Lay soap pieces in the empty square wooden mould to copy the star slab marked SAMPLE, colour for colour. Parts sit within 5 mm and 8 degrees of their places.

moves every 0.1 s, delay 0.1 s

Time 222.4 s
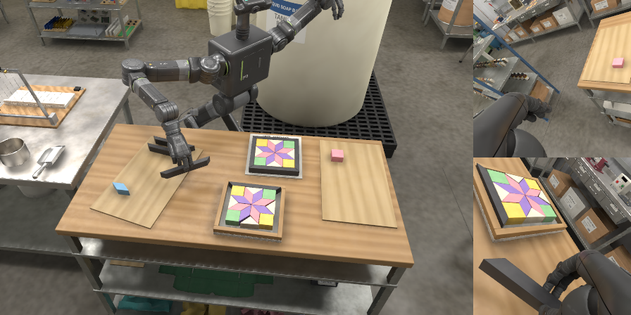C543 R448755502500600501548501412014t515533624i523562625m506561626r490542556l478542551e389701585 L598668658500600500433500574096t515512623i521394624m504394625r487393622l472396602e610675725

R527499476499479500500
R527499477499479500500
R527499477500479500500
R528498476500479500500
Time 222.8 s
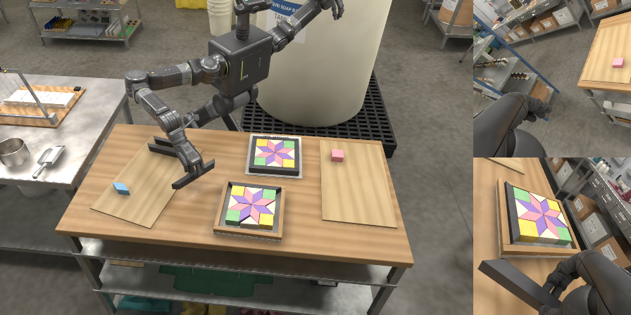C543 R457755493500600500570500428014t515533624i523562625m506561626r490543556l478542551e395707572 L598668658500600500433500574096t515512623i521394624m504394625r487393622l472396602e609675725

R528499476500479500500
R528499476499479500500
R527499476499479500500
R527499476499479500500
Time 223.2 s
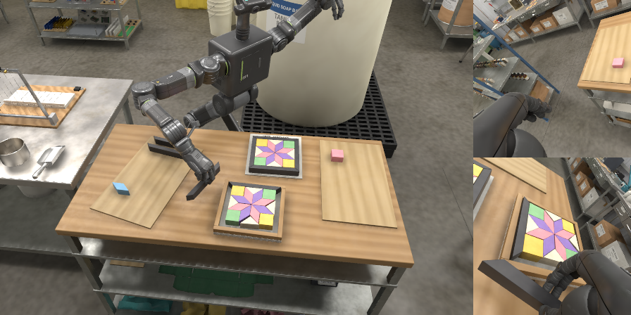C543 R467755484500600500587500450014t515533624i523562625m506561626r490543556l478542551e405713559 L598668658500600500433500574096t515512623i521394624m504394625r487393622l472396602e609675725

R527499476500479500500
R528500476500480500500e547509467
R528502475500483500500e550505470
R525506479499488501500
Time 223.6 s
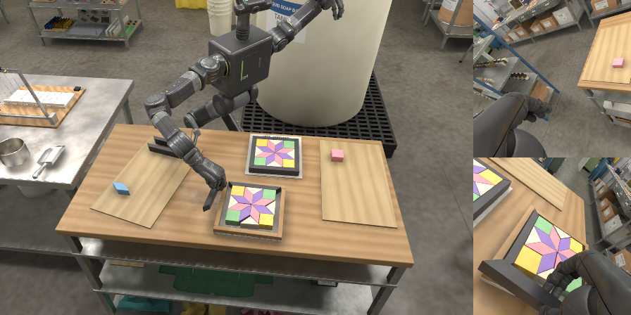C543 R477756475501600501597499476014t515533624i523562625m506561626r490543556l478542551e420718546 L598668658500600500433500574096t515512623i521394624m504394625r487393622l472396602e609675725

R517510486499493501500
R509509493
R503505498
hold
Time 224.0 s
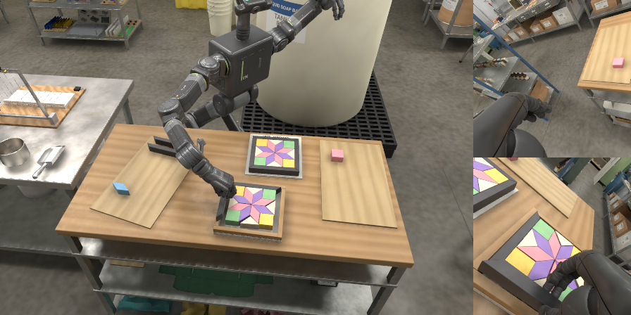C543 R485759468500600500599500487014t515533624i523562625m506561626r490543556l478542551e433719539 L598669658500600500433500574096t515512623i521394624m504394625r487393622l472396602e610675725

hold
hold
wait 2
R500498501
R500498502
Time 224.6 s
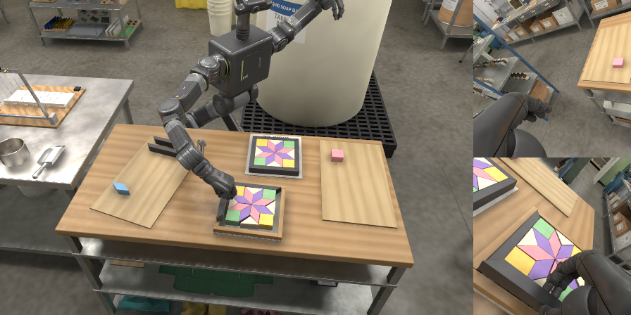C543 R485760468500600500599500487014t515533624i523562625m506561626r490543556l478542551e433719539 L598668658500600500433500574096t515512623i521394624m504394625r487393622l472396602e609675725

hold
hold
hold
R500502501498501498500
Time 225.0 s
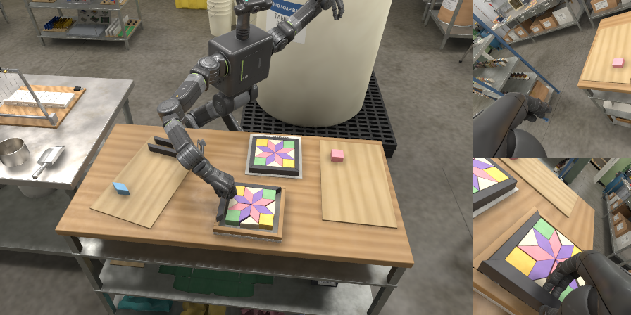C543 R485760468500600500599500487014t515533624i523562625m506561626r490543556l478542551e433719539 L598668658500600500433500574096t515512623i521394624m504394625r487393622l472396602e609675725

R500505502496501497500
R500506502496501497500
R500504502
R503502501
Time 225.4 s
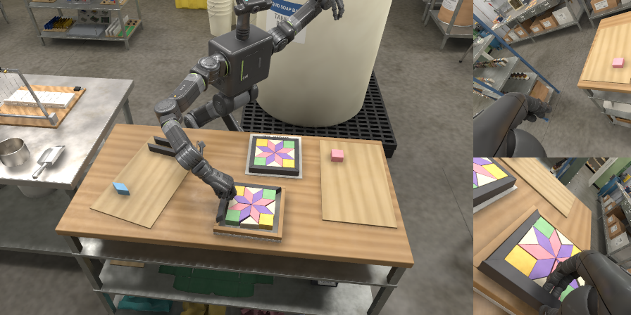C543 R485762469503600496599496486014t515533624i523562625m506561626r490543556l478542551e429720541 L598668658500600500433500574096t515512623i521394624m504394625r487393622l472396602e610675725

R504501500
R506499500
R505499500
R504498500
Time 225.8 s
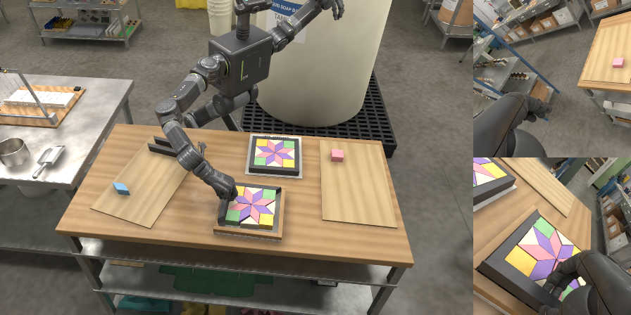C543 R486763468503600496599496486014t515533624i523562625m506561626r490543556l478542551e430721541 L598668658500600500433500574096t515512623i521394624m504394625r487393622l472396602e609675725

hold
R502498501
hold
hold
hold
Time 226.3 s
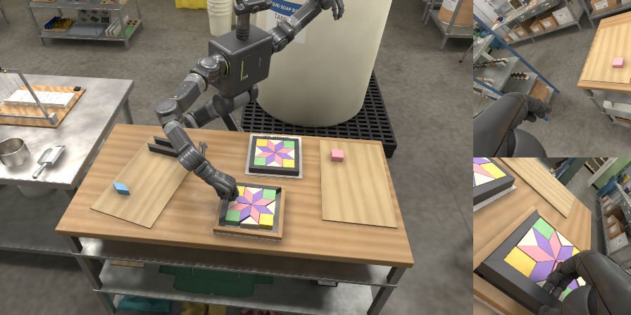C543 R487762468503600496599496486014t515533624i523562625m506561626r490543556l478542551e430721540 L598668658500600500433500574096t515512623i521394624m504394625r487393622l472396602e609675725

R501500501501500501500
R500502500502501501500
R501503500
R500504500
R500504501
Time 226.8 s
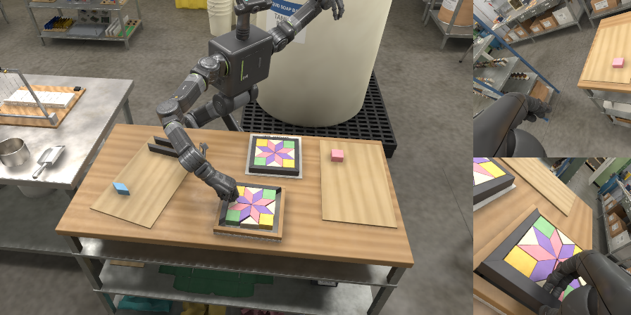C543 R487764468502600498599497485014t515533624i523562625m506561626r490543556l478542551e431721540 L598668658500600500433500574096t515512623i521394624m504394625r487393622l472396602e609675725

R498504501
hold
R499500501
hold
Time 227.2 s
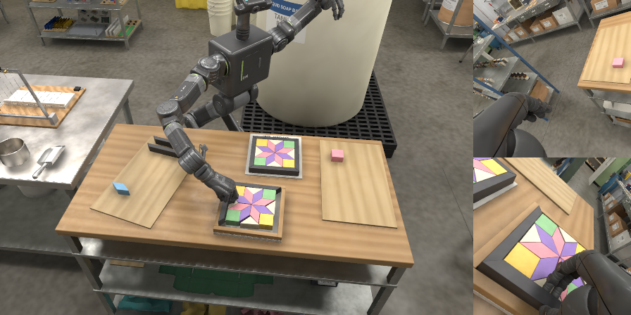C543 R486766468503600498599497485014t515533624i523562625m506561626r490543556l478542551e431722540 L598668658500600500433500574096t515512623i521394624m504394625r487393622l472396602e609675725

hold
Rt500510497i500496499m500494498
Rt499500500i500499500m500499500
Rt500499500i500501500m500501500
Rt500499500i500502500m500502500
Rt500499500i500503500m500502500
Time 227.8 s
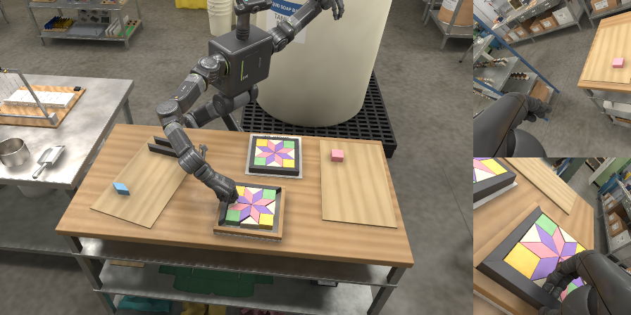C543 R486766468503600498599497485017t514530625i523563625m506563626r490543556l478542551e431722540 L598668658500600500433500574096t515512623i521394624m504394625r487393622l472396602e609675725

Rt500495500i500505500m500505500r500499502l500499501
Rt500494499i500505500m500506499r500497503l501497503
Ri500503500r500498506l501498505
Rt500498500m500502500r500499504l500499503
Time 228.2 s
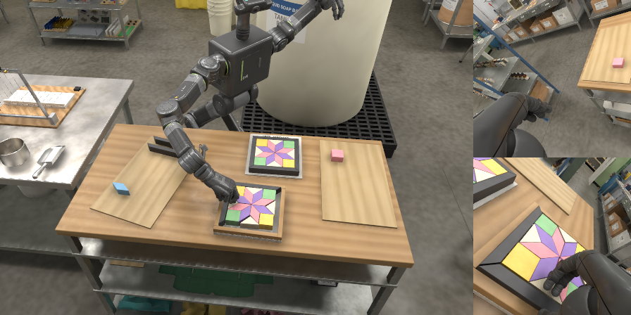C543 R486765468503600498599497485025t514527625i523567625m506567626r490541558l478540552e431722540 L598668658500600500433500574096t515512623i521394624m504394625r487393622l472396602e609675725

Rl500500502
R500491503500499501500r500500502l500500502
R499476507500498501500t501500500
R497469517500493500500r500500502l501500502
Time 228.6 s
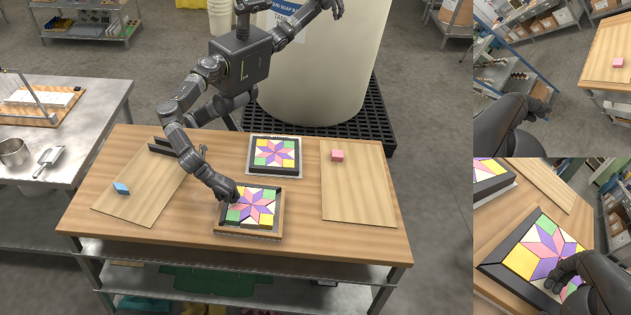C543 R486765469502600498599498486029t514525624i523569625m506569626r490540562l478539556e431722540 L598668658500600500433500574096t515512623i521394624m504394625r487393622l472396602e609675725

R494476530500487500500r500500502l501500502
R492487540500482500500i500501500r500500502
R491495543501479501500r500500502l500500501
R491497542501478500500l500500501
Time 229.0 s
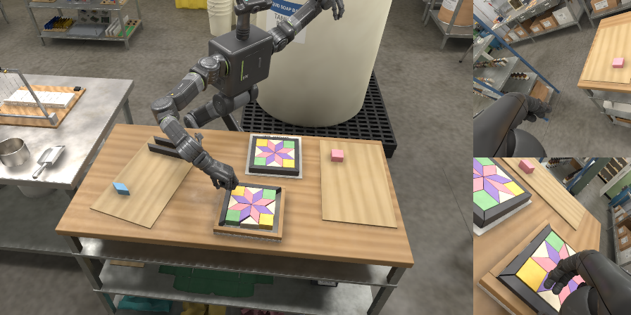C543 R484756478502600497600498500029t515525624i523569625m506569626r490540565l479539559e425719543 L598668658500600500433500574096t515512623i521394624m504394625r487393622l472396602e609675725

R492499541501478500500
R492499541501479500500
R492500542501479501500
R492499542501478501500
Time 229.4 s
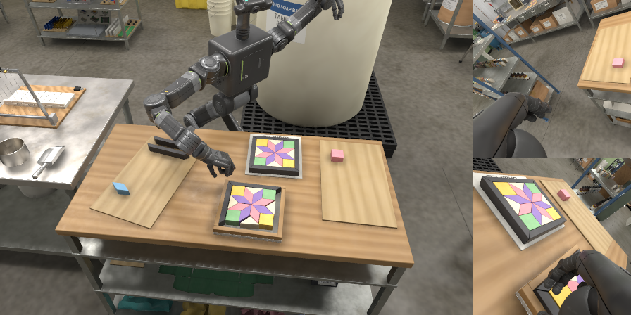C543 R481756494502600498596498527029t515525624i523569625m506569626r490540566l479539560e417718548 L598668658500600500433500574096t515512623i521394624m504394625r487393622l472396602e609675725

R492499542501478501500
R492499541501478500500
R492500541501479500500
R492500541501479501500
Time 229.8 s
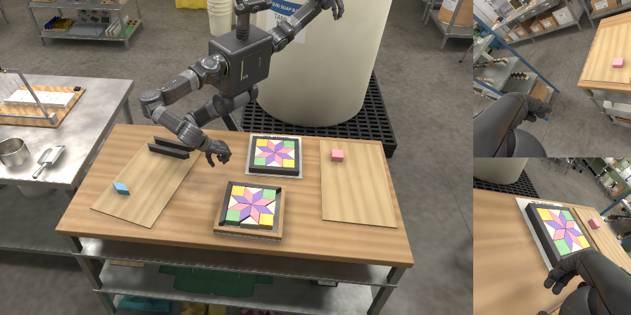C543 R477755511502600499583499556029t515525624i523569625m506569626r490540566l479539560e410715554 L598668658500600500433500574096t515512623i521394624m504394625r487393622l472396602e609675725

R492499541501479501500
R492499541501478501500
R492499540501478500500
R492500541501479501500
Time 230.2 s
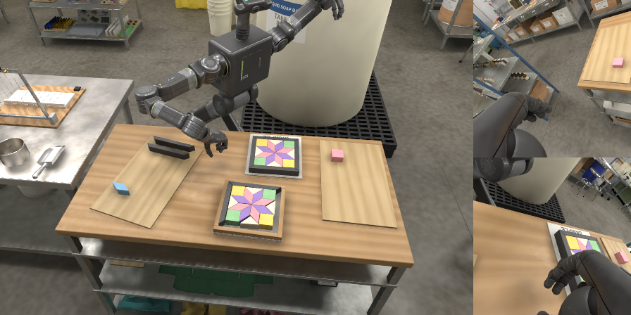C543 R474755525501600500567500574029t515525624i523569625m506569626r490540566l479539560e406713557 L598668658500600500433500574096t515512623i521394624m504394625r487393622l472396602e609675725

R492500541501479501500
R492499541501481501500
R492499541501483500500e489497512
R492499538500488500500
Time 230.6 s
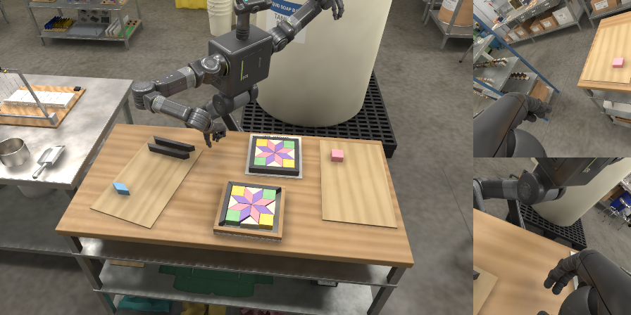C543 R471755540500600500544500590029t515525624i523569625m506569626r490540566l479539560e403711561 L598668658500600500433500574096t515512623i521394624m504394625r487393622l472396602e609675725

R494499530500493500500
R496500519
R499500508
R501499502
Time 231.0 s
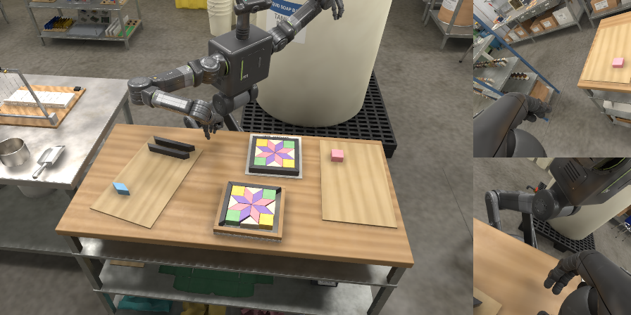C543 R468756553500600500533500594029t515525624i523569625m506569626r490540566l479539560e398709566 L598668659500600500433500574096t515512623i521394624m504394625r487393622l472396602e609675725

hold
hold
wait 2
R501500499
R501500498
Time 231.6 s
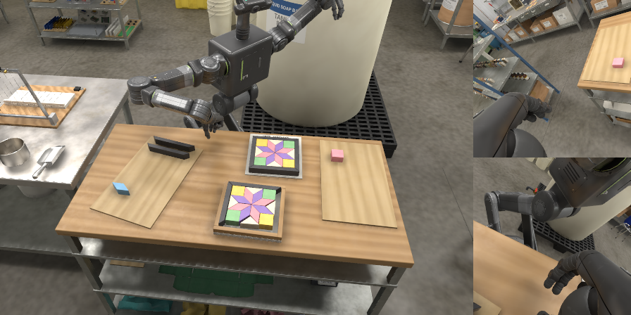C543 R468755553500600500534500594029t515525624i523569625m506569626r490540566l479539560e399709566 L598668658500600500433500574096t515512623i521394624m504394625r487393622l472396602e609675725

hold
R501500499
hold
hold
B497498500
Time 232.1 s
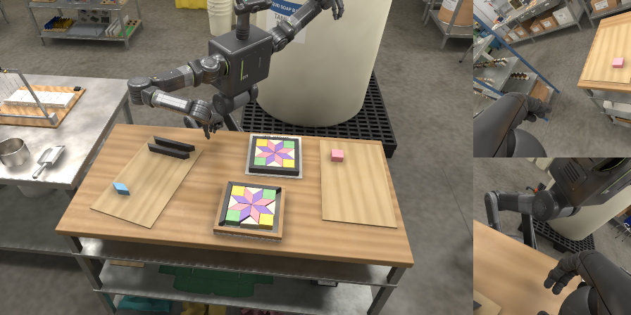C543 R468756552500600500534500594029t515525624i523569625m506569626r490540566l479539560e399710566 L598668658500600500433500574096t515512623i521394624m504394625r487393622l472396602e609675725

B489491500
B478481500
B467471499
B459464499
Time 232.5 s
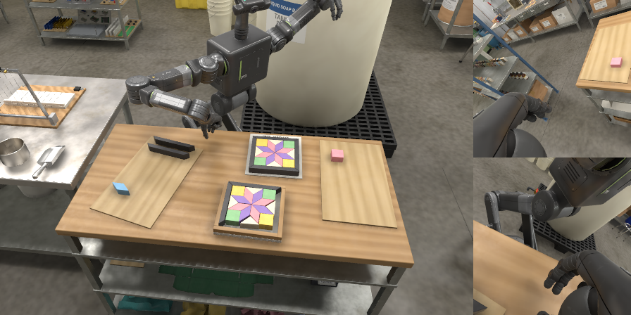C543 R464755553499600500534500594029t515525624i523569625m506569626r490540566l479539560e393710567 L595669659499600500433499574096t515512623i521394624m504394625r487393622l472396602e604675726

B454461499
B455462500
B458465500
B466471500
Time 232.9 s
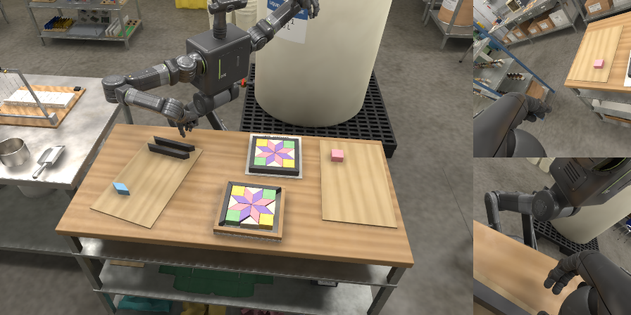C543 R438756556500600500534500594029t515525624i523569625m506569626r490540566l479539560e370709570 L568668662500600500433500574096t515512623i521394624m504394625r487393622l472396602e581675729

B476479499
B488489500
hold
hold
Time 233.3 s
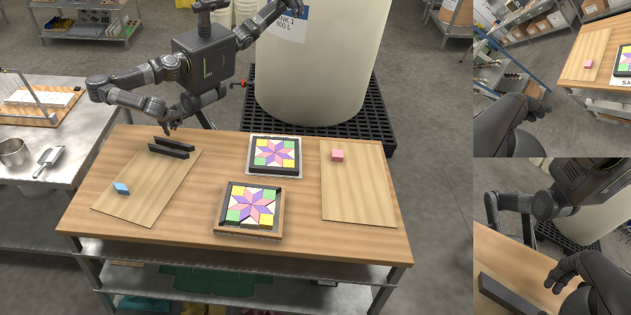C543 R424756558500600500534500594029t515525624i523569625m506569626r490540566l479539560e356710571 L554668663500600500433500574096t515512623i521394624m504394625r487393622l472396602e567675730

hold
hold
hold
hold
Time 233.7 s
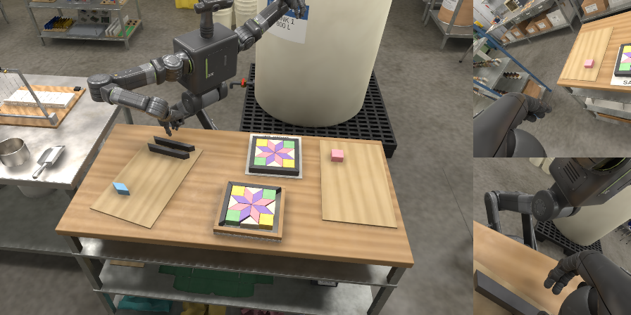C543 R425756558500600500534500594029t515525624i523569625m506569626r490540566l479539560e356709572 L556669664500600500433500574096t515512623i521394624m504394625r487393622l472396602e567675730

hold
hold
R501511499
R500522499
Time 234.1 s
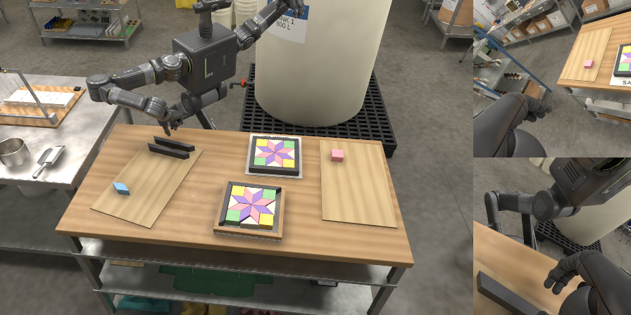C543 R425756558500600500534500594029t515525624i523569625m506569626r490540566l479539560e356709572 L555668664500600500433500574096t515512623i521394624m504394625r487393622l472396602e567675730

R500525499
R500520500
R501511500
hold
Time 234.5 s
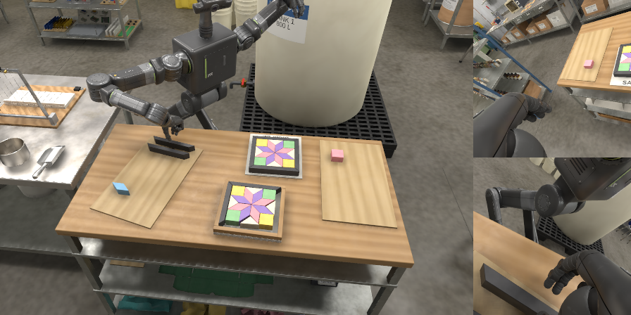C543 R425764558500600500534500594029t515525624i523569625m506569626r490540566l479539560e356709572 L555668664500600500433500574096t515512623i521394624m504394625r487393622l472396602e567675730

R501500500
hold
hold
R500507499
R499514498500501500500
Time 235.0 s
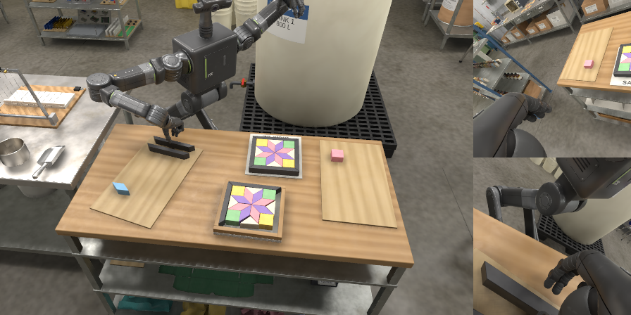C543 R425765558500600500534500594029t515525624i523569625m506569626r490540566l479539560e356709572 L555668664500600500433500574096t515512623i521394624m504394625r487393622l472396602e567675730

R499517498
R499513499
R500507500
R501503500
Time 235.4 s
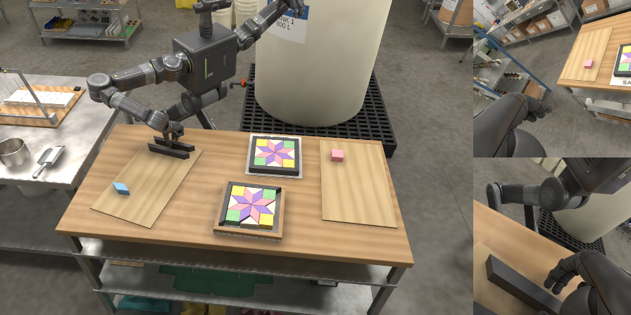C543 R424771557500600500535500594029t515525624i523569625m506569626r490540566l479539560e356709572 L555668664500600500433500574096t515512623i521394624m504394625r487393622l472396602e567675730

hold
Rt500503500i500498500m500497500
Rt500508500i500492500m500491500
Rt500511500i500489500m500489500
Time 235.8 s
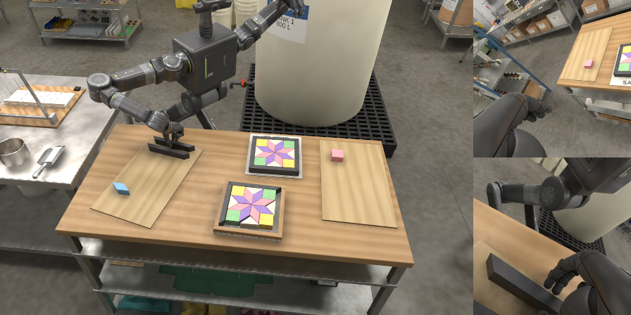C543 R424771557500600500535500594026t515526624i523568625m506567626r490540566l479539560e356709571 L555668664500600500433500574096t515512623i521394624m504394625r487393622l472396602e567675730

Rt500504500i500493500m500494500
Ri500499500m500498499
Rt501508497i499497498m500495497r500500499l500500499
Rt501517494i499494497m499492496r500500497l501500497
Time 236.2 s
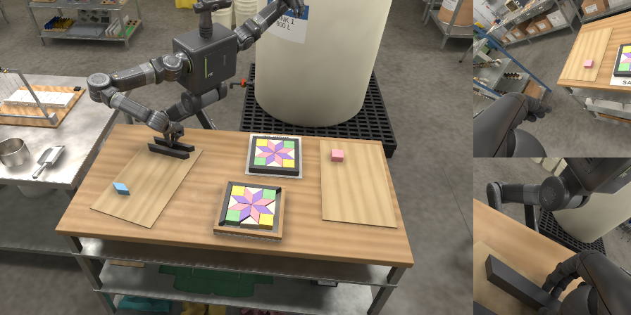C543 R424771557500600500535500594016t515530625i524562626m506562626r490540566l479539560e356709571 L555668664500600500433500574096t515512623i521394624m504394625r487393622l472396602e567675730

Rt502521492i499491497m499490495
Rt502520493r500500497l501501497
Rt501519494r500500497l501501497
Rm500490496
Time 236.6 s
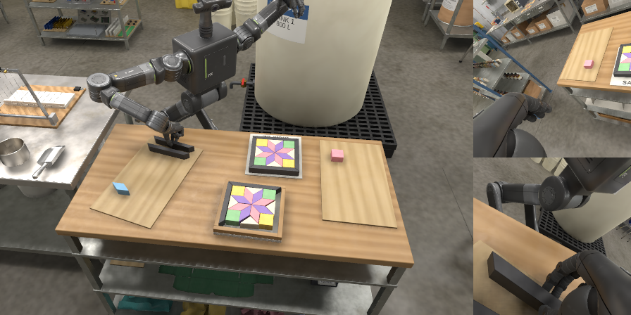C543 R424771557500600500535500594014t516533624i524562625m506561625r490540562l479539556e356709571 L555668664500600500433500574096t515512623i521394624m504394625r487393622l472396602e567675730

Rr500500497l500500498
hold
Rr500501497l500500498
R501492500
R501481500
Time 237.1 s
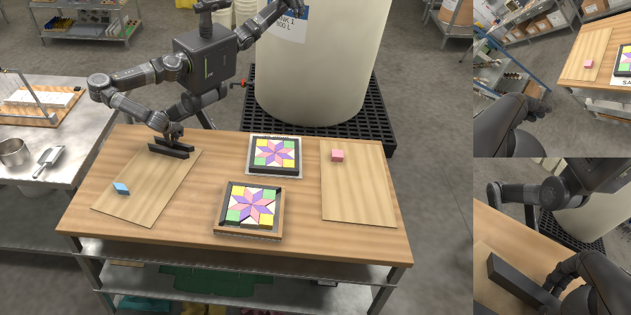C543 R424771557500600500535500594014t516533624i524561625m507561626r490540559l479540553e356709571 L555668664500600500433500574096t515512623i521394624m504394625r487393622l472396602e567675730

R498469495500502500500r500501499l500501499
R493460487500505500500
R488463479500511500500
R485475475500516500500r499501499l500501499
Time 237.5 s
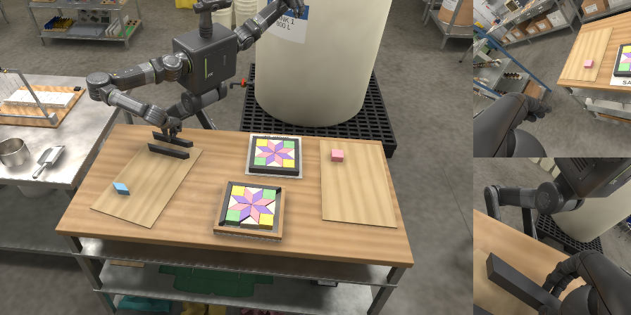C543 R423762556500600500537500593014t515533624i524561625m507561626r490542557l478541552e355708573 L555668664500600500433500574096t515512623i521394624m504394625r487393622l472396602e567675730

R484489474500520501500
R485495474500522501500
R485498474500522501500
R486499475500522500500e494499510
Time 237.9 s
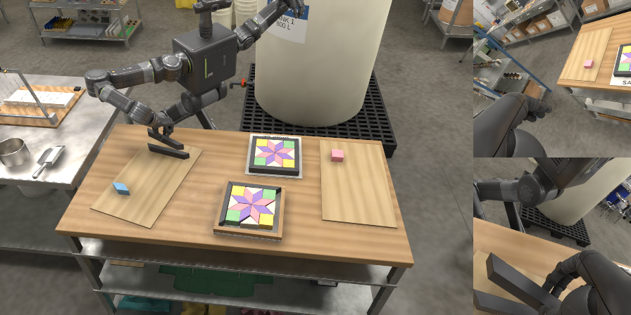C543 R417755546500600500558500582014t515533624i524561625m507561626r490542556l478542551e353707577 L555668664500600500433500574096t515512623i521394624m504394625r487393622l472396602e567675730

R485499475500522500500
R486499475499522500500
R485499475499522500500
R486499476500521500500
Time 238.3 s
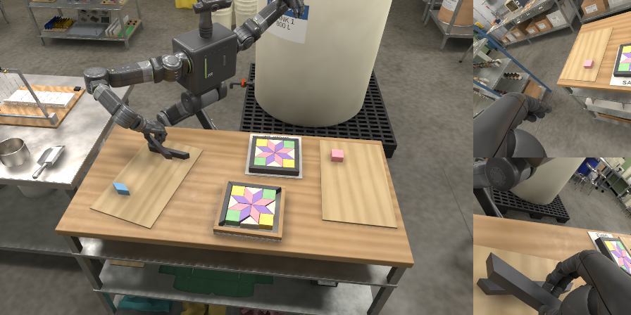C543 R411755537500600500579500561014t515533624i524561625m507561626r490542556l478542551e351706580 L555668664500600500433500574096t515512623i521394624m504394625r487393622l472396602e567675730

R486499475500521500500
R486499475500522501500
R486499475499522501500
R486499476499522500500
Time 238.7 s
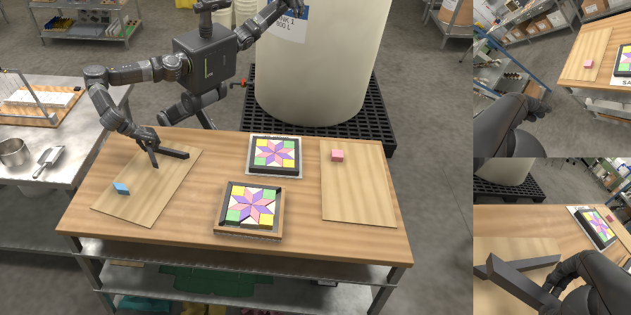C543 R405755527500600501593500537014t515533624i524561625m507561626r490542556l478542551e350705582 L555668663500600500433500574096t515512623i521394624m504394625r487393622l472396602e567675730

R486499475499521500500
R486499475500522500500
R486499475500522500500
R486498475500522500500
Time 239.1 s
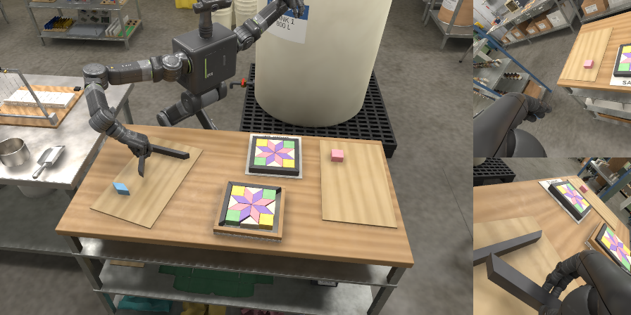C543 R399755518500600500600500509014t515533624i524561625m507561626r490542556l478542551e349704583 L555668664500600500433500574096t515512623i521394624m504394625r487393622l472396602e567675730

R486498475499521501500
R486498475499522501500
R486499476500522501500
R486499476500522500500
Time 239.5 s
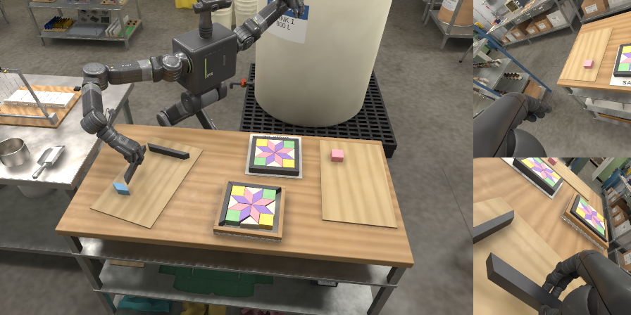C543 R393755508500600500598500480014t515533624i524561625m507561626r490542556l478542551e349704583 L555668663500600500433500574096t515512623i521394624m504394625r487393622l472396602e567675730

R486499475500522500500
R486499475499521500500
R486498475499521500500
R486498475499522500500
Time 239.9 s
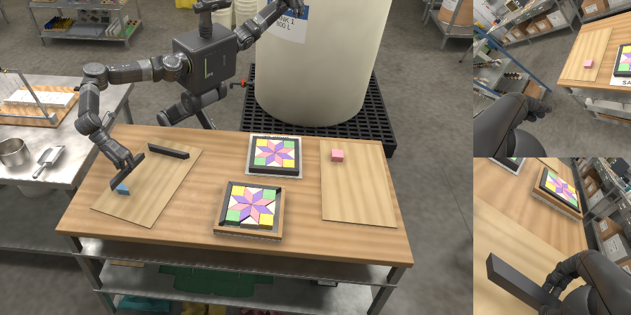C543 R387755499500600500588500453014t515533624i524561625m507561626r490542556l478542551e350703582 L555668663500600500433500574096t515512623i521394624m504394625r487393622l472396602e567675730

R486498476500522501500
R486499476500522501500
R486499475500522501500
R486499475499522500500
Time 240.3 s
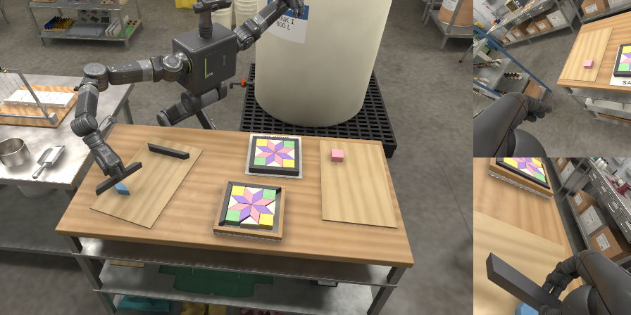C543 R381755490500600500571500430014t515533624i524561625m507561626r490542556l478542551e351702580 L555668663500600500433500574096t515512623i521394624m504394625r487393622l472396602e567675730

R486498475499522500500
R486498476499521500500
R486498475500522501500
R486499475500522501500
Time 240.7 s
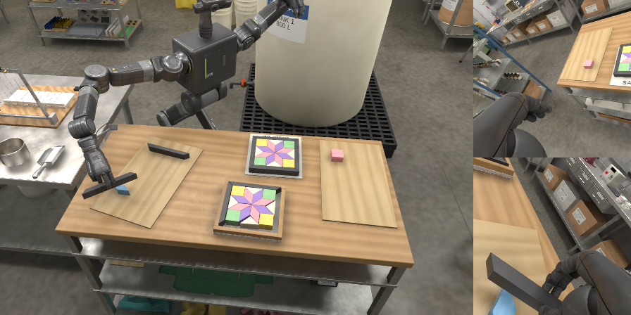C543 R375755480500600500549500413014t515533624i524561625m507561626r490542556l478542551e353703577 L555668663500600500433500574096t515512623i521394624m504394625r487393622l472396602e567675730

R486499475500522501500
R486499475500522500500
R486499475499522500500
R486498476499522501500
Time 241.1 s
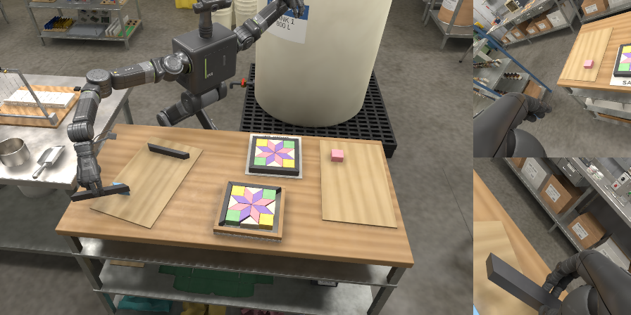C543 R370755471500600500522500402014t515533624i524561625m507561626r490542556l478542551e357705571 L555668663500600500433500574096t515512623i521394624m504394625r487393622l472396602e567675730

R485498474499521501500
R483498471500519501500
R483500472500514500500
R487502477500508500500
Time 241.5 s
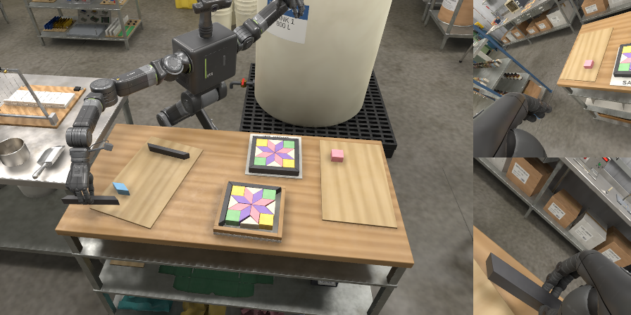C543 R363755461500600500495500400014t515533624i524561625m507561626r490542556l478542551e363712563 L555668664500600500433500574096t515512623i521394624m504394625r487393622l472396602e567675731

R493502485500503501500
R498500493
hold
hold
